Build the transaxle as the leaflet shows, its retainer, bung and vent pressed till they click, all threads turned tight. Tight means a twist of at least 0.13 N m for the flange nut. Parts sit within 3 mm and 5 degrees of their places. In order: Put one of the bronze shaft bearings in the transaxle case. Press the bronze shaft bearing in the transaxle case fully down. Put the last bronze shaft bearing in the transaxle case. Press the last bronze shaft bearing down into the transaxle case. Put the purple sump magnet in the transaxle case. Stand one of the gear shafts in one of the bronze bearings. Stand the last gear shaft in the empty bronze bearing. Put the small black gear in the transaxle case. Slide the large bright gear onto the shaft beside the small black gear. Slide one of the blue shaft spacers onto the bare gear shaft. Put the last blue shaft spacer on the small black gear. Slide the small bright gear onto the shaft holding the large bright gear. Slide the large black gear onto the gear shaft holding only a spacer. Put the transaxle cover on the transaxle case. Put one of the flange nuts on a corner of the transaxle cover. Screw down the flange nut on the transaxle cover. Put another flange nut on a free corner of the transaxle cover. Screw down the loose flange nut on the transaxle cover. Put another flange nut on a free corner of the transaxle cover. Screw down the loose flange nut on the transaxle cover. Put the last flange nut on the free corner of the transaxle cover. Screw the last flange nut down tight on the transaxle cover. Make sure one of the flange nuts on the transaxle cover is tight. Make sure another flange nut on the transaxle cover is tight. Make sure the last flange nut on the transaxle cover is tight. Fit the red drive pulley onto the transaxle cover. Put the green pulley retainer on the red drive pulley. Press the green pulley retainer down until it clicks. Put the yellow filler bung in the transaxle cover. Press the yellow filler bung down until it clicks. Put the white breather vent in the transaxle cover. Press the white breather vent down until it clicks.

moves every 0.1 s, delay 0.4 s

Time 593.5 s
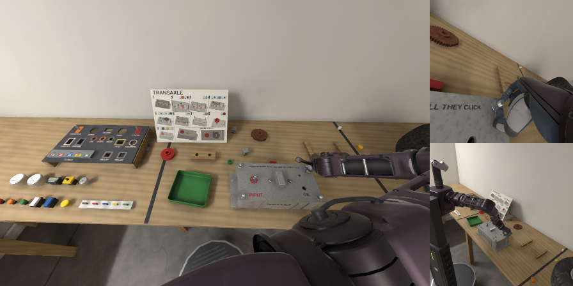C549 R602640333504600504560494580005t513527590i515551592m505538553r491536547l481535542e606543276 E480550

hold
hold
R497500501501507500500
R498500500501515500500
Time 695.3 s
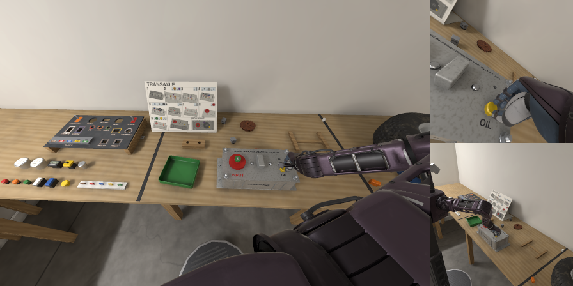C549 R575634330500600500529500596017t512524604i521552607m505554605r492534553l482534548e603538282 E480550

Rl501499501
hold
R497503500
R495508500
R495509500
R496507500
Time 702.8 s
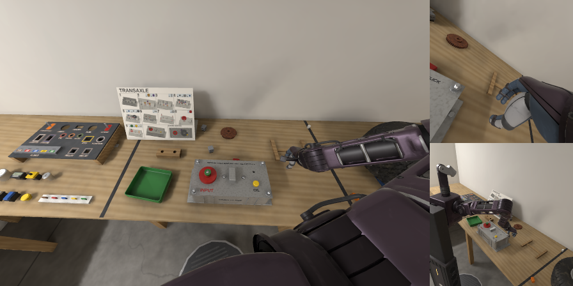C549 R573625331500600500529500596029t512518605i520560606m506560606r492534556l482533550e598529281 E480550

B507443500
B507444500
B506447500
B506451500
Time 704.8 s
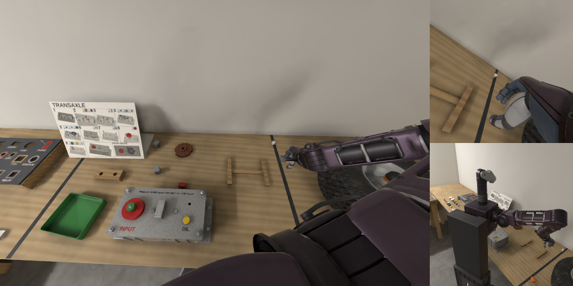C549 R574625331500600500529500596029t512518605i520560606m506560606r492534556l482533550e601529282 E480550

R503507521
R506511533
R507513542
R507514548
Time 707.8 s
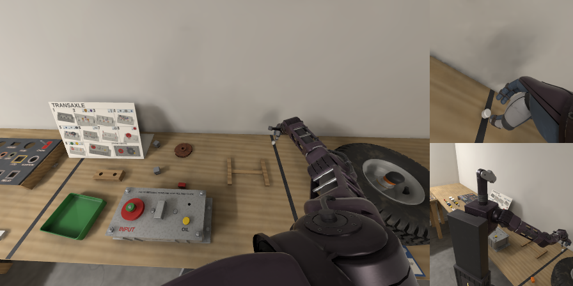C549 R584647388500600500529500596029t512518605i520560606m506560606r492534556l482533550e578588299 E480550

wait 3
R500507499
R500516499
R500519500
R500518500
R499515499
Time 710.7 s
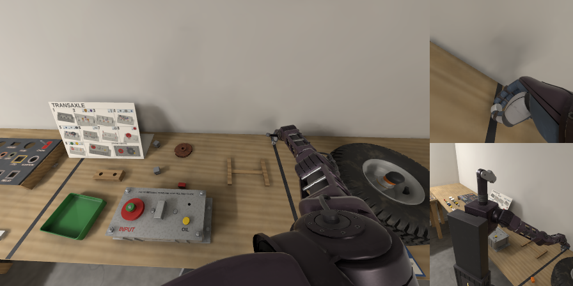C549 R584658388500600500529500596012t513526604i520550605m505550606r492534553l482533548e571591302 E480550

R499476499r500501499l500501499
R500470498
R499471498r500501499l500501499
R499477498
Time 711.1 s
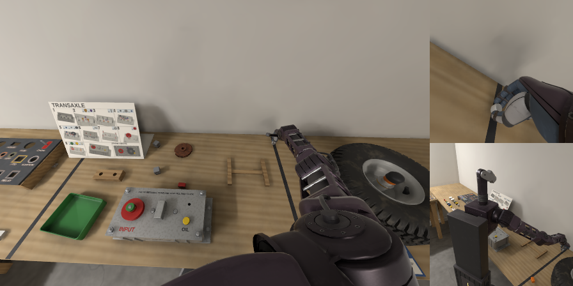C549 R584657388500600500529500596012t513526604i520550606m506550606r491534551l482533547e572591302 E480550

R499484499
R499490500
R499494500
hold
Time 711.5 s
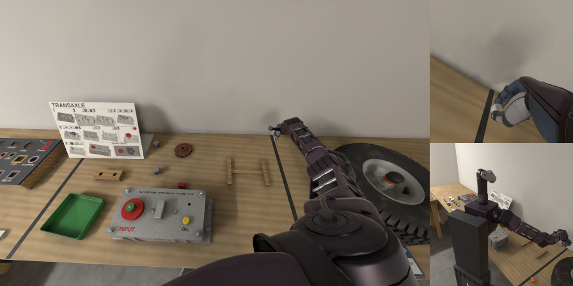C549 R584646388500600500529500596012t513526604i520550606m506550606r491535550l482534546e578588299 E480550

hold
hold
B499503500
B496510500
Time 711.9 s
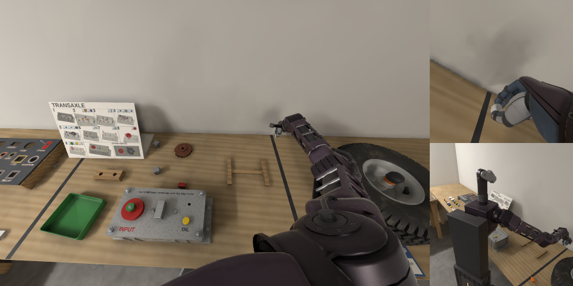C549 R584643388500600500529500596012t513526604i520550606m506550606r491535550l482534546e580587299 E480550

B492520500
B488531500
Rt499507499 B484541500
B481548500
B478554500
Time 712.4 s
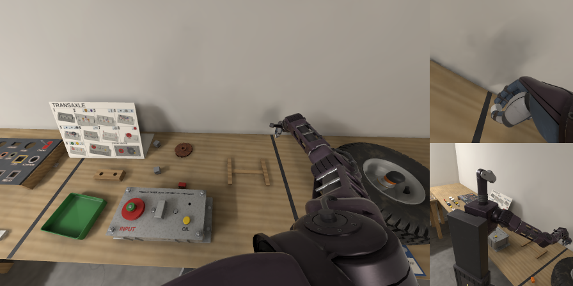C549 R584643388500600500529500596012t513526604i520550606m506550606r491535550l482534546e579587298 E480550

B477558499
B476561499
B476562500
Rt501508498m499496498r500500499l501500499 B476559500
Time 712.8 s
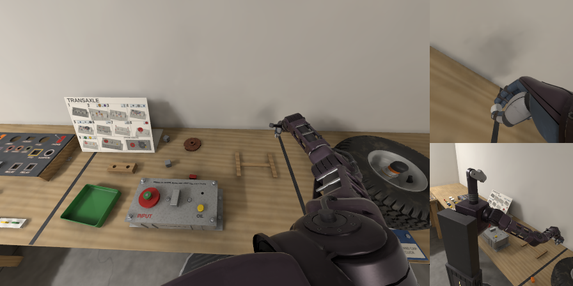C549 R584642388500600500529500596012t512526605i520550606m506550606r491535550l482534546e580587298 E480550

B477557500
B480551500
B483543500
B486534499
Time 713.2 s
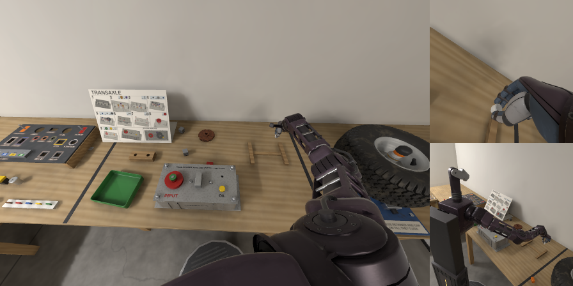C549 R584642388500600500529500596012t512526605i520550606m506551606r491535550l482534546e580587299 E480550

B490524500
Rr500501499 B495514500
Rt501506498i500498499
Rr500500501
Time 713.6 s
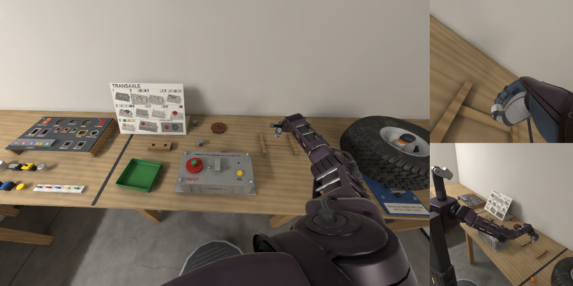C549 R585642388500600500529500596011t512526605i520550606m505550605r492535549l482534545e581587300 E480550

Rt500506498
Rm501497499l500500501
hold
hold
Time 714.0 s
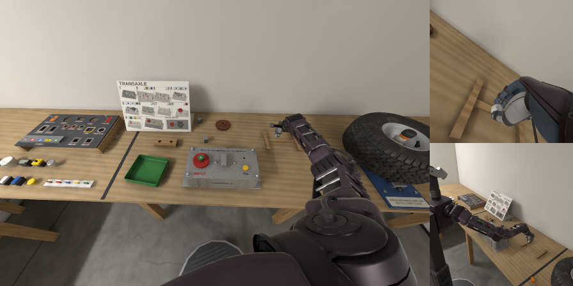C549 R585642388500600500529500596011t512526605i520549605m505550605r492536549l482534545e581587300 E480550

hold
hold
R491495493500496500500t500507498
R480490484500492500500
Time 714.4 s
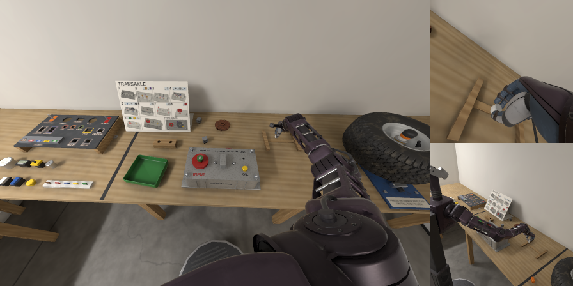C549 R584643388500600500529500596012t512526604i520550605m506551606r492535550l482534545e580587299 E480550

R470485475500488500500i499497499m499496498r500500499l500500499
R463481470500484500500t500508498m499495498
R459480467500482500500i499496499
R458480466499482500500r500500499
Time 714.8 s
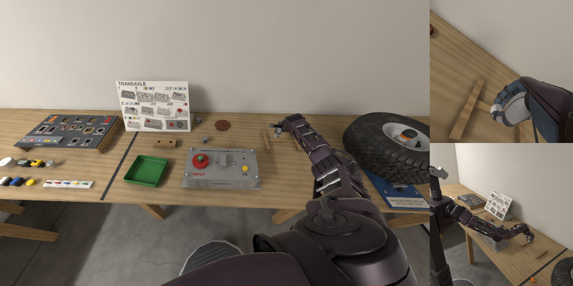C549 R583642387500600500527500596011t512526604i520550605m506551606r492535550l482534545e581586297 E480550

R457480466499482501500
R457480467499482501500
R456480466499481501500
R457482466500481501500
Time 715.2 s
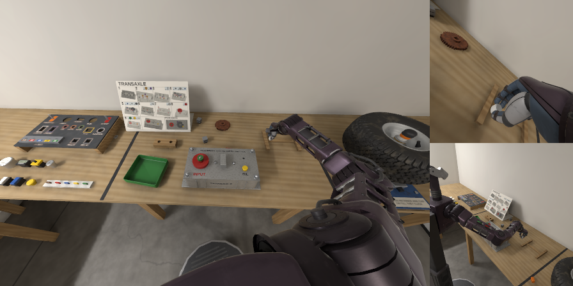C549 R571636378501600501509499600011t512526604i520550605m505551605r492535549l482534545e591583289 E480550

R460491468500483501500
R462500470499484500500
R468506476499486500500
R476507482500490500500
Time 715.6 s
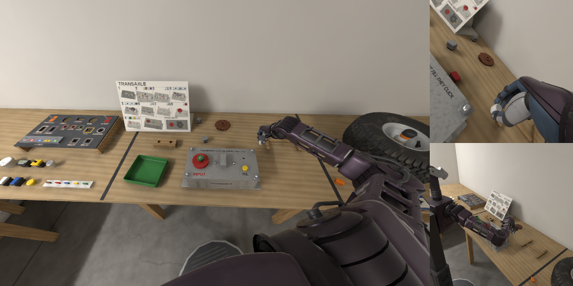C549 R551627361501600500479500598011t512526604i520549605m505551605r492535549l482534544e597576285 E480550

R486509489500494501500
R494509495
R497507498499499500500
R498505499
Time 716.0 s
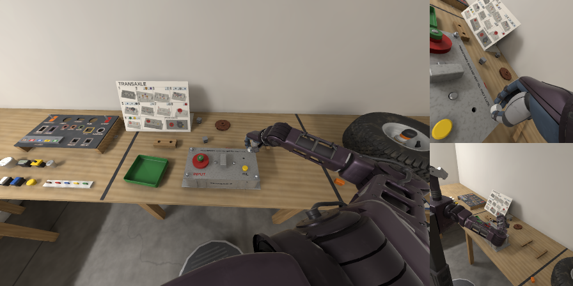C549 R536625349501600500457500590011t512526604i520549605m505551605r492535549l482534544e597577285 E480550

R499502500500500500500
hold
hold
hold
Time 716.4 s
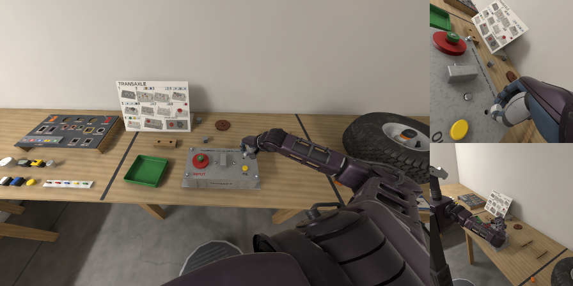C549 R532629346500600500452500588011t512526604i520549605m505551605r492535549l482534544e596580284 E480550

hold
R499500500
R499500501
hold
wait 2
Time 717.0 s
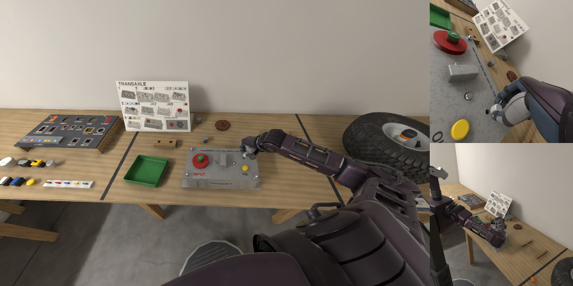C549 R532630346500600500452500588011t512526604i520549605m505551605r492535549l482534544e596580284 E480550

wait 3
R498505498
R497510497
R497511497
R498509499
R499507499
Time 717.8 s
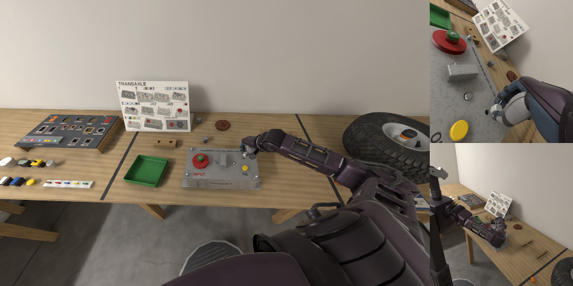C549 R532630347500600500452500588011t512526604i520549605m505551605r492535549l482534544e596580284 E480550

R499505499
R499503500
hold
hold
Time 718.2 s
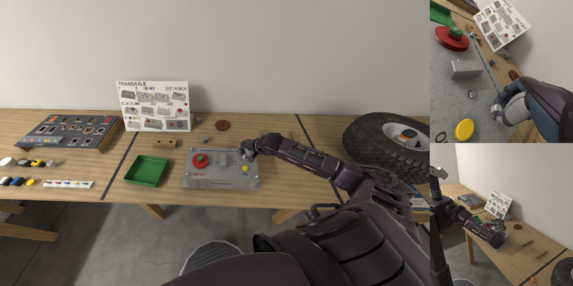C549 R532634346500600500452500588011t512526604i520549605m505551605r492535549l482534544e595583283 E480550

Rt500506499i500498500m500497499
Rt500502500i500499500m500499500
Rt500499500i500501500m500501500
Rt500497500i500504500m500503500
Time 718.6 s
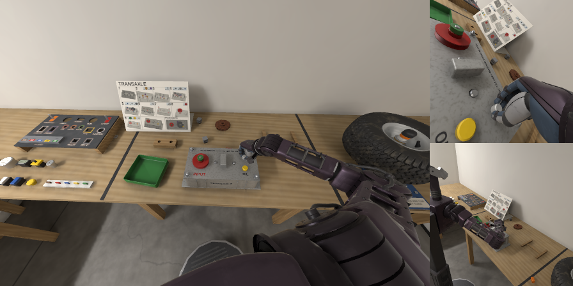C549 R532635346500600500452500588011t512526604i520549605m505550605r492535549l482534544e595583283 E480550

Rt500495500i500506500m500505500
hold
Rt500499500i500504500m500504500r500500502l500500501
Rr500499504l500499503
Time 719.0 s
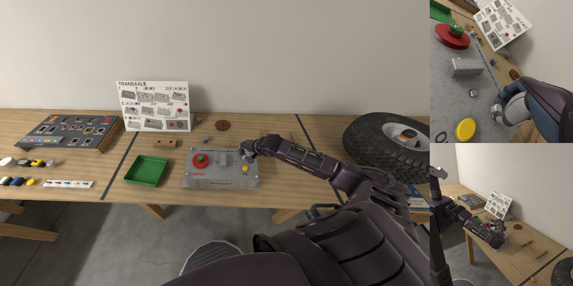C549 R532635346500600500452500588013t512525605i520549605m505551606r492535549l482534544e595583283 E480550

Rt501501500l500500503
Rr500500503
R499499499r500500502l500500501
R499495499l500500501
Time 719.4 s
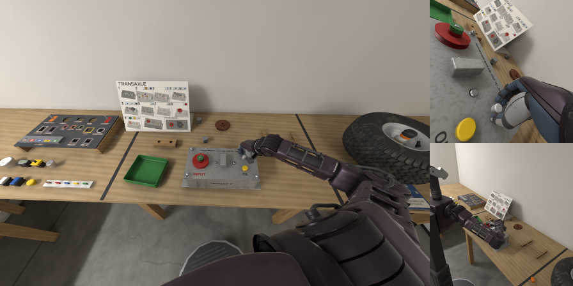C549 R532635346500600500452500588022t512521605i520555605m505556606r492535549l482534545e594583283 E480550

R499490499r500500502
R500490500l501500501
R501492501r500500501l501499502
hold
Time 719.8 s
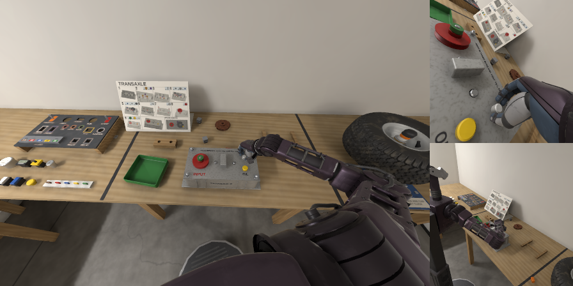C549 R532635346500600500452500588022t513521605i520556605m505557605r492534553l481534548e595583283 E480550

R499498500
hold
hold
Rt500506500i500494500m500495500
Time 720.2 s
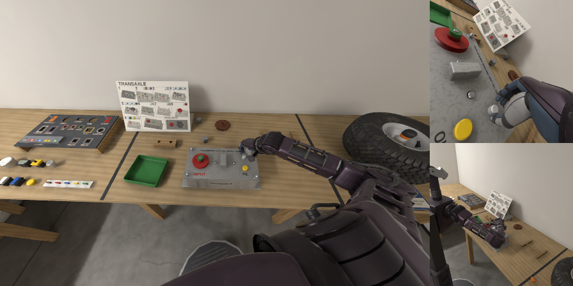C549 R532632346500600500452500588022t513522605i520556605m505557605r492534555l482534549e595581284 E480550

hold
Rt500506500i500494500m500494500
Rt500506500i500494500m500494500
Rt500506500i500494500m500494500
Rt500506500i500494500m500494500
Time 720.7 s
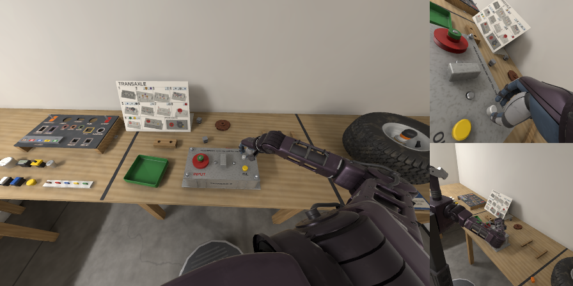C549 R532631346500600500452500588017t513524605i520554606m505555606r492534555l482533550e595581284 E480550

Rt500506499i500494499m500494499
Rt500503499i499497499m500498499
Rt500507497i499496498m500497498r500500499l500500499
R499501499t501511496i498495498m500496498r500500497l500500498
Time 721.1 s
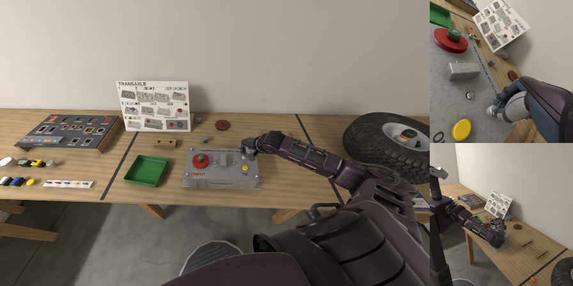C549 R532631346500600500452500588005t513530605i520547606m505548606r492534555l482533550e595581284 E480550

R498503499t501512496i498494498m500495498l501500498
R499505499t501503500i499498500m500499500l501500498
R500506499r500500498l500500498
R501508499i500497499r500500498
R502511499t501507497i499494498m500496498r500501498l500501499
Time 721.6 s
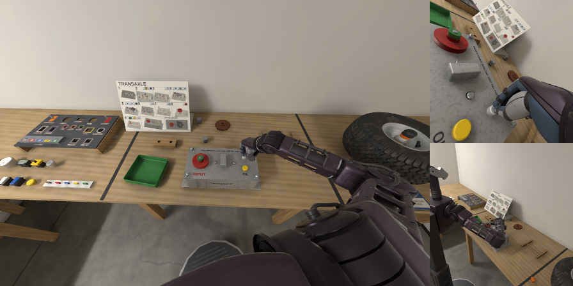C549 R532632346500600500452500588000t512536604i520542605m505543604r492534554l482533549e595581284 E480550

R502514500t501511495i498492497m500494497r500501498l500501498
R503516500t501508497i498494498m500496499
R503518501t500505498i498495498m499497499
R504520501
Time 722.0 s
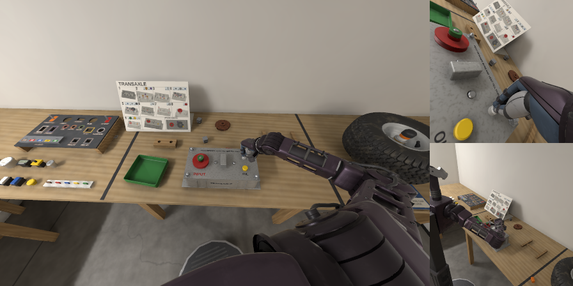C549 R532633347499600501452499588000t513537604i520543606m505544605r492534551l482533547e595582284 E480550

hold
hold
R504513501
R504506501
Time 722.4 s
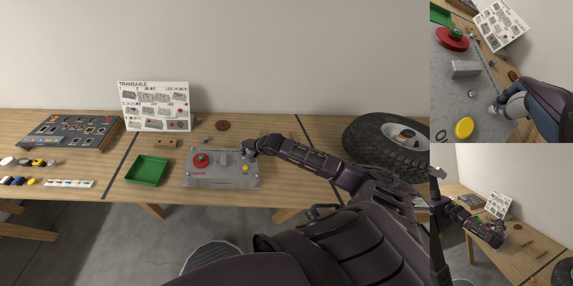C549 R533633347499600502452498588000t513538603i520544606m506543604r492535549l482534545e596582285 E480550

R503501501
R503497500
hold
Ri499494498r500500501l500500501
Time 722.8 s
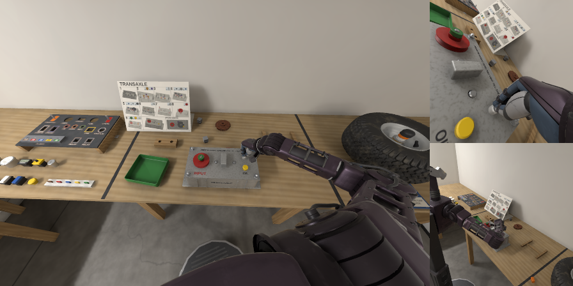C549 R533633348499600501452498588000t513539603i520544606m505543604r492535549l482534545e596582285 E480550

R498498499t501507498i499494498
Rt501508497m500496498r500500499l500500499
hold
Rt501502498i499499499m500501499r499500500l501500500
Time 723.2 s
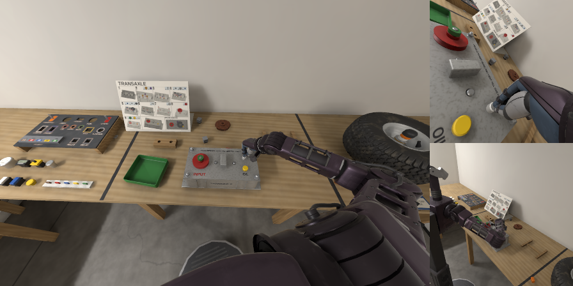C549 R533632346500600500452500588000t513538603i520543606m505543605r492535549l482534545e596580283 E480550

Rt500491500i500508500m500509500r500499504l500500503
Rt500484501i500510499m500515501r500499503l500499503
R499500499t500485501i501514500
Rt500490501i500510500r500500502l500500501
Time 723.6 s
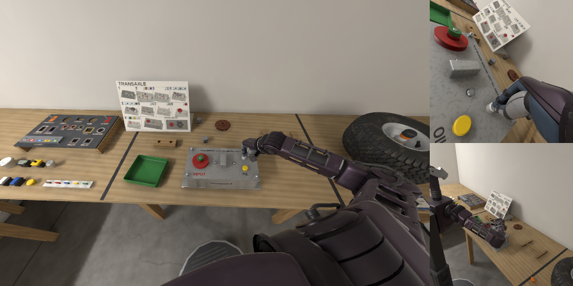C549 R533632346500600500452500588000t513538604i520542606m505542604r492535549l482534544e596580283 E480550

Rl500500501
Rl500500501
R499501500r500500502l500500501
R497505500l501500501
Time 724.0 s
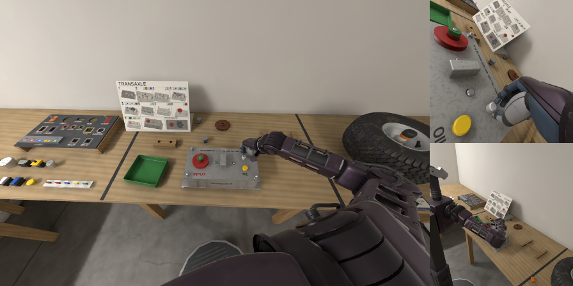C549 R533632346500600500452500588016t513525604i520552605m505555605r492534552l482533547e596580283 E480550

R495509500l501500501
R495509500
R496507500l500500501
R498504499
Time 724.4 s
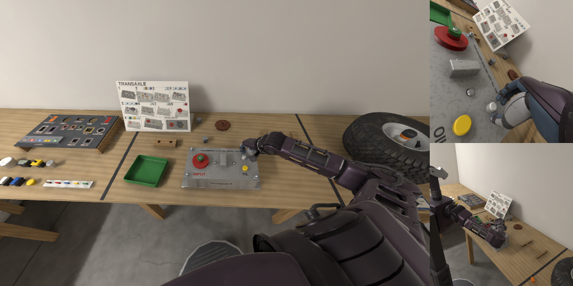C549 R533632346500600500452500588024t513521605i520558605m505557605r492534554l481533548e596580283 E480550

hold
hold
hold
hold
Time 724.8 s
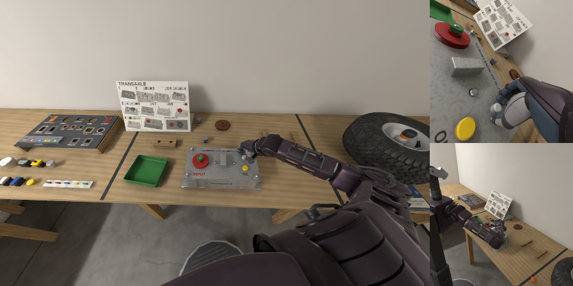C549 R532636346500600500452500588024t513521605i520558605m505557605r492534555l482533549e595583283 E480550

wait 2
Rt500505500i500496500m500495500
hold
Rt500505500i500495500m500495500
Rt500505500i500495500m500495500
Rt499500500i500495500m500495500
Rt500499500i500495500m500497500
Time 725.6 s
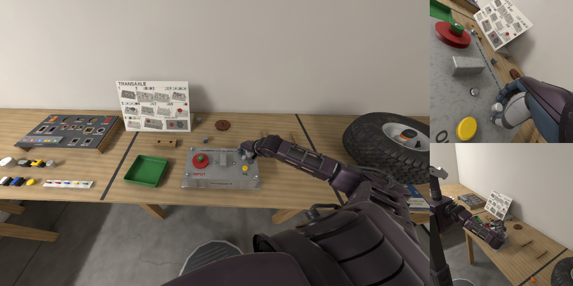C549 R532636346500600500452500588022t513522605i520557605m505557605r492534555l482533550e594584283 E480550

Rt500504499i500499500m500498499
Rt501508498i499499499m500498498r500500499l500500499
R499499499r500500498l500500498
R499497499t500508498i499498499m500497499
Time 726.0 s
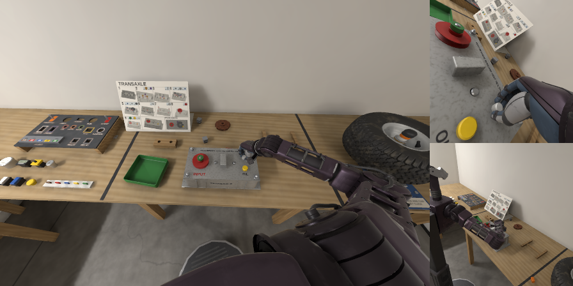C549 R532636346500600500452500588013t513525605i520551605m505551606r492534555l482533550e594584283 E480550

R499496500r500500498l501500498
R499495500t500506499r500500498
R499495500
R499496500
hold
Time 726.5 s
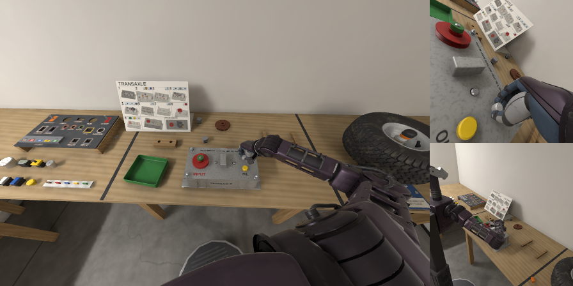C549 R532636346500600500452500588012t513526605i520551605m505551606r492534554l482533548e594584283 E480550

hold
hold
hold
hold
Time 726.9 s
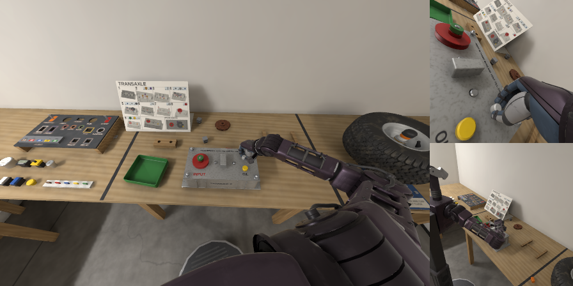C549 R532635346500600500452500588012t513526605i520551605m505551606r492534552l483533547e595583283 E480550

Rt500504499i500499500m500499499
Rt499500500i500501500m500501500
Rt500498500i500502500m500502500
Rt500496500i500504500m500504500
Rt500493499i500507500m500508500r500500501l500500501
Rt500495499i500505500m500506500r500500502
Rt500498500i500503500
Rt500501500r500500502l500500501
R499496499l500500501
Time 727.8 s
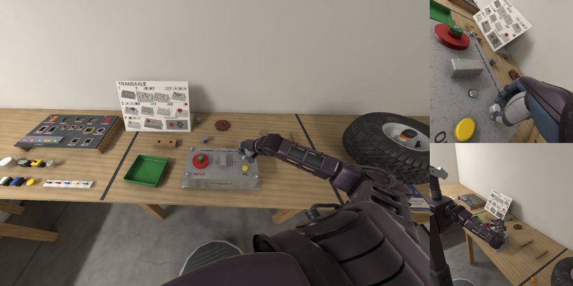C549 R532635346500600500452500588017t513523605i520553605m505553606r492534552l483533547e595583283 E480550

R499489499l500500501
R499482499r500500501l500500501
R499480500l500500501
R499482500
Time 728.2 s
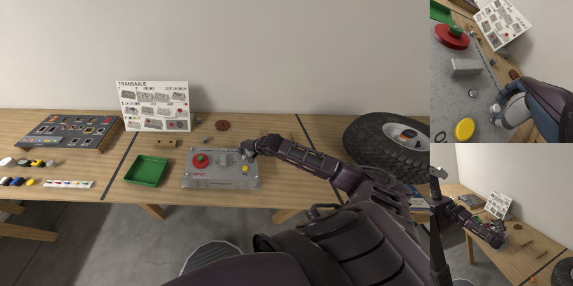C549 R532635346500600500452500588026t513519605i520558605m505558606r492534554l482533548e595583283 E480550

R499485500
R499491499
hold
hold
